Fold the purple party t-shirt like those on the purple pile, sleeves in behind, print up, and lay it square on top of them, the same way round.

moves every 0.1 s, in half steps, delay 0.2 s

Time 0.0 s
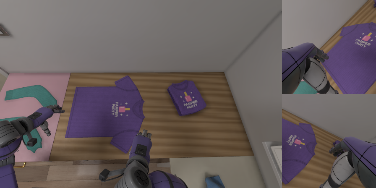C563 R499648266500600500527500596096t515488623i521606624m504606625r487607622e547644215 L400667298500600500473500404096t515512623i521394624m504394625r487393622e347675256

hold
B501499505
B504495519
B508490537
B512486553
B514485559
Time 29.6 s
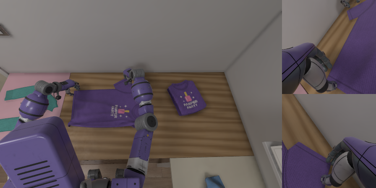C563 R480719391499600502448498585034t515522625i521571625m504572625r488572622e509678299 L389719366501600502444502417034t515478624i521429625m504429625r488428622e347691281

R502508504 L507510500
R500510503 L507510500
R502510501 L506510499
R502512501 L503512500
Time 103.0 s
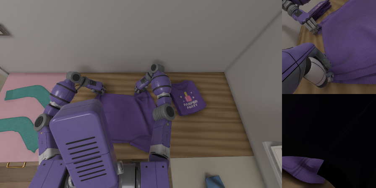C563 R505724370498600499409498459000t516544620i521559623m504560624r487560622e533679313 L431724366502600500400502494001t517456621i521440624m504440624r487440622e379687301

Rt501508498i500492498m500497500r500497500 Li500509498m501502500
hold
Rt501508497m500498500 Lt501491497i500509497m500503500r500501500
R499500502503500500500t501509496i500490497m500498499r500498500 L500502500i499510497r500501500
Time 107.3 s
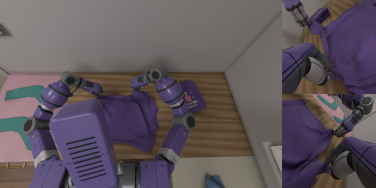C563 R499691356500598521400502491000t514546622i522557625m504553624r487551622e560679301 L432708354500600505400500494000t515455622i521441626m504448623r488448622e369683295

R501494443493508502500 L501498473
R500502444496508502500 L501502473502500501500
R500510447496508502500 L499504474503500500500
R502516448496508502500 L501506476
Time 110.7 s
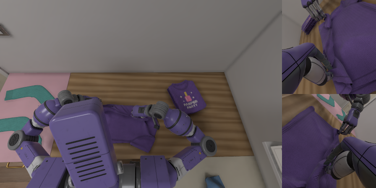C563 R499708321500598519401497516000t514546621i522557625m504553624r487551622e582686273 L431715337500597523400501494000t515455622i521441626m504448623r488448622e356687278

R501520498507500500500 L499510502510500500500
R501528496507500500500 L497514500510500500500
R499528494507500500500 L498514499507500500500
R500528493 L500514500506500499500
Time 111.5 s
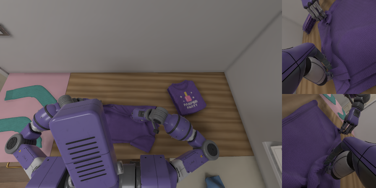C563 R499716320500596527401495516000t514546621i522557625m504553624r487551622e584688267 L431719338499594534400501495000t515455622i521441626m504448623r488448622e354688274

hold
R500488507500498500500 L499494502498500499500
R501476516498496499500 L500488503496500499500
R500468523498496499500 L501484508494500501500
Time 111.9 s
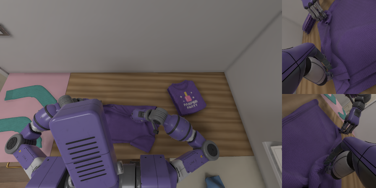C563 R499716321499596527401495515000t514546621i522557625m504553624r487551622e584688268 L431719338500594533400502494000t515455622i521441626m504448623r488448622e354688275

R498464526498496499500 L501484511493500500500
R498458532498494499500 L500482513490500500500
R498456539497492498500 L502480514490500500500e512488524
R499460544497492498500 L502482517490500500500
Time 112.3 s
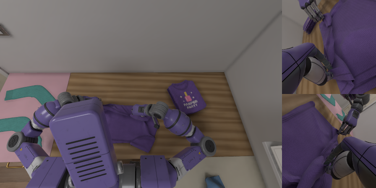C563 R499708326499597526401496511000t514546621i522557625m504553624r487551622e580687275 L431716340500596528400502494000t515454622i521441626m504448623r488448622e356687278

R498464549498492496500 L500482520490500500500
R499466554500492497500e472484546 L500484523490500500500
R498470559500490497500 L501486528492500501500
R500474563500490497500 L501490531493500500500
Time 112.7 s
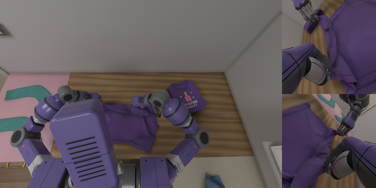C563 R499700337500597524400498505000t514546621i522557625m504553624r487551622e574685285 L431712344500598521400501494000t515454622i521441626m504448623r488448622e360686284

R500478566501490498500 L500490536493500500500
R499484567502492497500 L498492536494500501500
R498490564502492497500 L498496532494500501500
R498502562502492497500 L498500529494498501500
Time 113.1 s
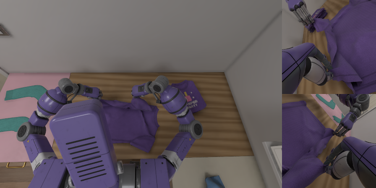C563 R499695351500597524400500497000t514546621i522557625m504553624r487551622e565682295 L431710351500599515400501494000t515454622i521441626m504448623r488448622e365685291

R499514560502490497500 L499504527494498501500
R499524557502490497500 L502508524496500499500
R499532554502492497500 L500510520496500499500
R499536547502494497500 L499512517497500500500
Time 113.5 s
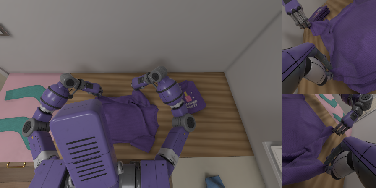C563 R499697364500597525401502490000t514546621i522557625m504553624r487551622e557681302 L431711357500599511400501494000t515454622i521441626m504448623r488448622e369684295

R498536542501494498500 L499512514497500500500
R500534536503494500500 L501510511497500500500
R499528527503496500500 L500508510497500500500
R500512510 L500504503
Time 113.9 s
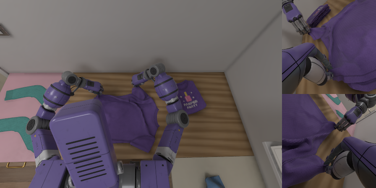C563 R499705374499597525401503485000t514546621i522557625m504553624r487551622e550681306 L431713360500600508400501494000t515454622i521441626m504448623r488448622e372685297

R499496494 L501498496502500501500
R502486484501502498500 L499494492
R501484478500504500500 L499494492
R500484477 L500496490501500498500
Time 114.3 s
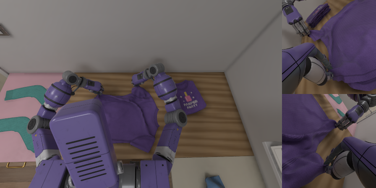C563 R499705374500597526401504485000t514546621i522557625m504553624r487551622e550681306 L431713360500600508400500494000t515454622i521441626m504448623r488448622e372685297

R501484476499504502500 L500496487503500500500
R500482470e525496487 L501494486
R500482467500504503500 L501494486503500500500
R501482466500506503500 L501496483503500500500
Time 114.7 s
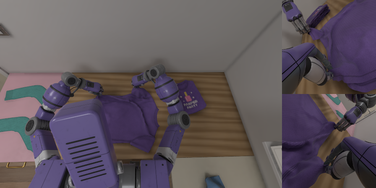C563 R499702368500597526401503487000t514546621i522557625m504553624r487551622e555682303 L431712357500600509400500494000t515454622i521441626m504448623r488448622e370685295

R500482460500506503500 L499496482506500499500
R501480456502506501500 L500496480506500499500e481494483
R501482456502508501500 L500496477506500499500
R501486453500508503500 L500496477507500500500
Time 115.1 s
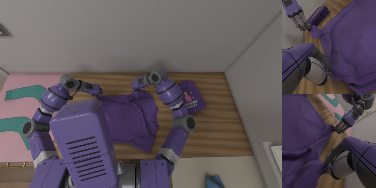C563 R499698360500596527400502492000t514546621i522557625m504553624r487551622e561682299 L431711354500599513400501494000t515454622i521441626m504448623r488448622e367685292

R501492450500508503500 L500500477507500500500
R502500448502508504500 L500502477507500500500
R500512447502510504500 L501504476508500499500
R500522447503510502500 L501508476510500500500
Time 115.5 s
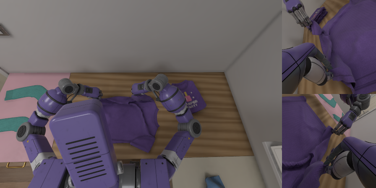C563 R499696349500596529400500499000t514546621i522557625m504553624r487551622e568683292 L431711349500598519400501494000t515454622i521441626m504448623r488448622e362685288

R500528447505508504500 L500512477510502500500
R502530448505508504500 L500514477510500500500
R502532451505508504500 L500512477508500499500
R501536453503508502500 L501514478507500500500
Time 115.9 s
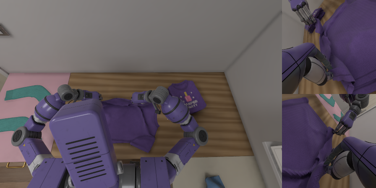C563 R499701338500595532400498506000t514546621i522557625m504553624r487551622e576686282 L431713344500596526400501494000t515454622i521441626m504448623r488448622e358686282

R501536456503506502500 L500516480507500500500
R500534460502506504500 L501516483507500500500
R499536462502506504500 L499516484507500500500
R500536464503504502500 L499516484507502500500
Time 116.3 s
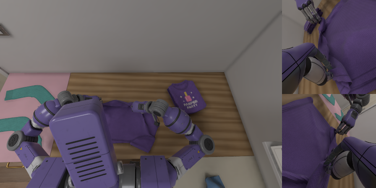C563 R499709328500594535401495511000t514546621i522557625m504553624r487551622e581688272 L431716340500595532400502494000t515454622i521441626m504448623r488448622e355687277

R502532468502502501500 L501514486506502499500
R501528473502504501500 L501512488506500499500
R500522480 L500510493
R500514490 L498506496502500501500
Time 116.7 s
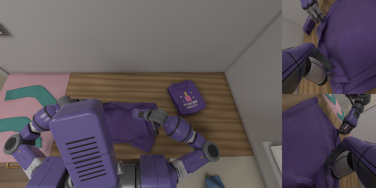C563 R499716321499593537401494514000t514546621i522557625m504553624r487551622e585687265 L431719337500593537400502495000t515454622i521441626m504448623r488448622e353687273

hold
R500500500 L500500500
hold
hold
hold
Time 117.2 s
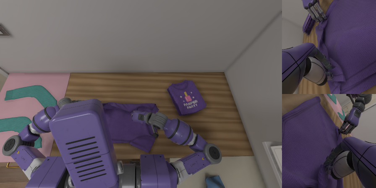C563 R499718320500593537401494515000t514546621i522557625m504553624r487551622e586687263 L431720337500593537400502495000t515454622i521441626m504448623r488448622e353687272

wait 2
R500502497 L499500494
R500504497 L496500489
R501504496497500500500 L492502484
R501506496496500499500 L492502481
R501506496496500499500 L495500484
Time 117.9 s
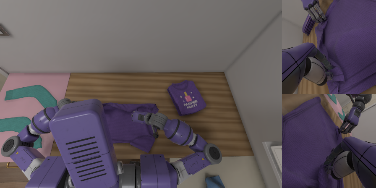C563 R499718319499593536401493515000t514546621i522557625m504553624r487551622e586687263 L430720334500593537400502494000t515454622i521441626m504448623r488448622e351687270

R500504497i498488496 L495500486
Rt502505498i498492497m500501500r500502500 Lt501494498i500509497m500498501r500497500
Rt501494501i499499499m500506501r500508500 Lt500506501i500502499m500493502r500492500
Rt501486503i500505500m500509502 L500500500t500513502i500497499m500490502r500489500
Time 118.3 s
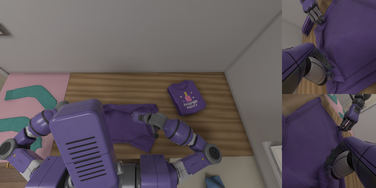C563 R499719318500594534401494515000t514546622i521557625m504553624r487552622e586687263 L429720332500593537400502494000t515455622i521441626m504448623r488448622e350686268

Rt501485503i500506500m500508501r500508499 Lt500515503i500496500m500491502
Rt501488502r500506500 Lm500495501
Rt500495501i500502500m500502500 Lt500505500
Rt500499500 Lt500501500
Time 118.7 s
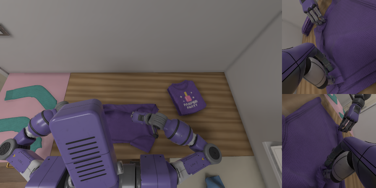C563 R499719318500594534401494515016t515532624i521563625m504562625r487561621e586687263 L429720331500593537400502495016t515469625i521438625m504438625r487437622e350686268

R500500497t500499500i500502500m500503500r500503500 Lt500501500i500499500m500499500r500499500
R499498494t500494500i500507500m500508500r500507500 L498498496t500506500i500493500m500493500r500493500
R500496493t500498500i500502500m500503500r500502500 L499496492t500502500i500498500m500497500r500497500
R500488493494502501500t500494500i500505500m500505500r500505500 L500490493497498500500t500506500i500494500m500494500r500494500
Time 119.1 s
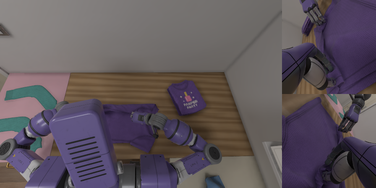C563 R499719318500594535401494515021t515529624i521565625m504565625r487566622e586687263 L429720331500593537400502495021t515471625i521435626m504436626r487435622e350685268

R501482496492502501500t500498500i500502500m500501500r500502500 L499484494493498500500t500501500i500499500m500499500r500499500
R501476498489502501500t500496500i500504500m500503500r500504500e499486514 L500480493490498497500t500504500i500496500m500496500r500496500
R501470498487504500500i500502500e498486519 L499476492487496497500t500501500i500499500m500499500r500499500
R502468497484506501500e495492519 L499472492486496499500t500502500i500498500m500498500r500498500
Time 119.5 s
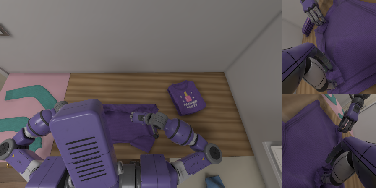C563 R499715317499596529402494516030t515524625i521570625m504569625r487570622e586685264 L429717329500594533400502493029t515475624i521431626m504431626r487431622e349684268

R504468498484508501500e494496518 L498470493484494498500
R509468502486516502500 L495468494484488498500
R512468501489522501500 L494468495487482497500t500501500
R517468501489524501500 L491470495487478497500
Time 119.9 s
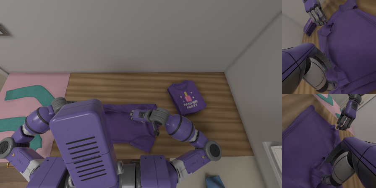C563 R500708316500598519403495524033t515523625i521571625m504571625r487572622e585683268 L428710327500597522401502487033t515477624i521429626m504429626r487429622e350682271

R520468503490524503500 L488472496487478497500
R525470504490526503500 L484470498488478496500
R526474505490524503500 L480472500490478497500
R531476506489522501500 L478474503488478499500
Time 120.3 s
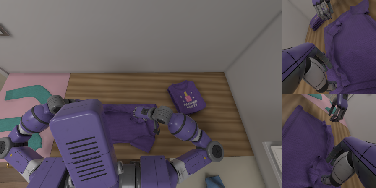C563 R505702316501599511410496542033t515523625i521571625m504571625r487572622e586680266 L426704326499599513404503471033t515477624i521429626m504429626r487429622e349679270

R532480507490522503500 L479478504488480499500
R531484509492520501500 L479480504490482497500
R530488508492518501500 L480484503491484498500
R525490507494514501500 L484486505491486498500
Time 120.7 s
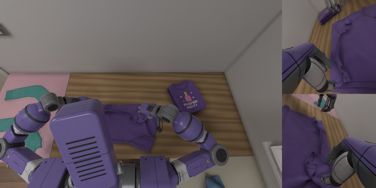C563 R511697317501600504418498557033t515523625i521571625m504571625r487572622e588676263 L421699326499600504410501456033t515477624i521429626m504429626r487429622e348677269

R519492505496510502500 L486490505494490498500
R512496504497506500500
L497500500500498500500
hold
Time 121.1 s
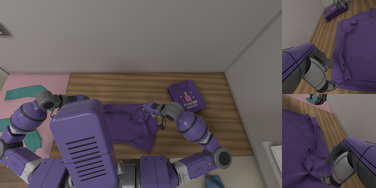C563 R516695318500600500423500563033t515523625i521571625m504571625r487572622e589674261 L418697327500600500414500450033t515477624i521429626m504429626r487429622e348676269

hold
B496500500
B485502500
R500498497 B470504501
B456506501
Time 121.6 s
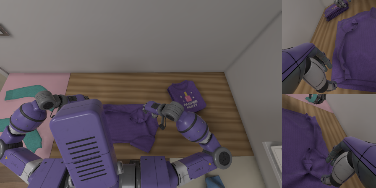C563 R516696317500600500423500563033t515523625i521571625m504571625r487572622e589674259 L418697326500600500414500449033t515477624i521429626m504429626r487429622e347676266

B447507501
B444507501
B448507501
B456506501
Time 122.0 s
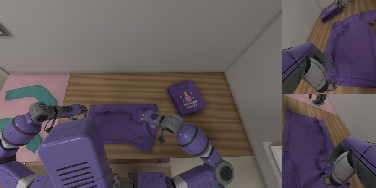C563 R513695297500600500422500563033t515523625i521571625m504571625r487572622e586674238 L415697306500600500414500449033t515477624i521429626m504429626r487429622e345676244

B469504501
L501502506 B483502501
hold
hold
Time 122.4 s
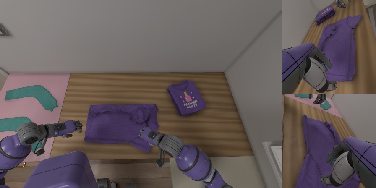C563 R510695279500600500422500563033t515523625i521571625m504571625r487572622e584674223 L413696288500600501414500449033t515477624i521429626m504429626r487429622e343676229

hold
hold
hold
hold
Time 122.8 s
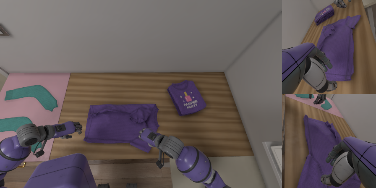C563 R510695280500600500422500563033t515523625i521571625m504571625r487572622e584674224 L413697289500600500414500449033t515477624i521429626m504429626r487429622e343676230

hold
R500504497500498500500 L504504498500504500500
R499510494500494500500 L508508499500510500500
R499516492500492500500 L513512500500516500500
R497520490502490501500 L514516498500518500500
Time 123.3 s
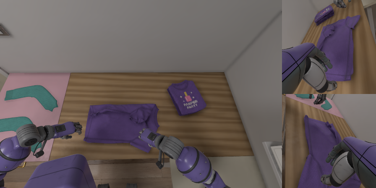C563 R510696280500600500422500562033t515523625i521571625m504571625r487572622e584674223 L413697288500600500413500451033t515477624i521429626m504429626r487429622e343676230

R497522490502490501500 L518520496501522498500
R497524490500490500500 L519522495500524497500
R497528490499488502500 L518526496498524499500
R497530490500486503500 L520528497500524500500
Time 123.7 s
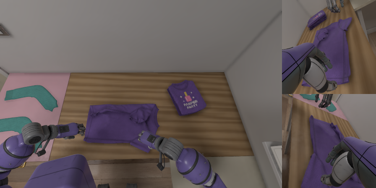C563 R510700278500600501417499556033t515523625i521571625m504571625r487572622e585674220 L417701288501600501407501464033t515477624i521429626m504429626r487429622e345679233

R497530490502488501500 L518528496501524498500
R497532490500488500500 L519530495500522500500
R499532492500490500500 L518532496500520500500
R500532493500492500500 L517532498500518500500
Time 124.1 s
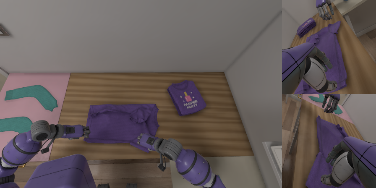C563 R509707276499600501412498548033t515523625i521571625m504571625r487572622e586674217 L421707287502600500402502482033t515477624i521429626m504429626r487429622e348683236

R500528493500492500500 L515530497500514500500
R501526496500494500500 L512528497500512500500
R501522496500496500500 L510524497500510500500
R501516498500496500500 L507518498500508500500
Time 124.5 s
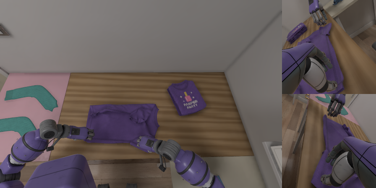C563 R509714274499600501409499542033t515523625i521571625m504571625r487572622e586674216 L425714286502600500400502494033t515477624i521429626m504429626r487429622e350687238

R500510500 L504510498
R500504500
L500500500
hold
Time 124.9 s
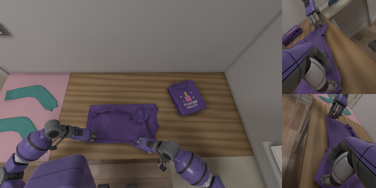C563 R509717274499600501408499540033t515523625i521571625m504571625r487572622e586674215 L426717286502600500400502499033t515477624i521429626m504429626r487429622e351689239

hold
hold
hold
R502498501 L500500503
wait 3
R497504500 L501502498
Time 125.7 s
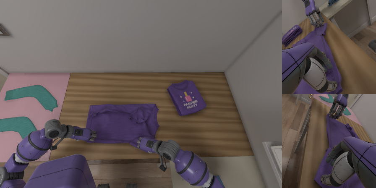C563 R509716274499600501408499540033t515523625i521571625m504571625r487572622e586674215 L426717286502600500400502499033t515477624i521429626m504429626r487429622e351689239

R496506502 L503506500
R496510502 L504508501
R497512500 L504510501
R497512500 L506512499
R497512500 L504514498
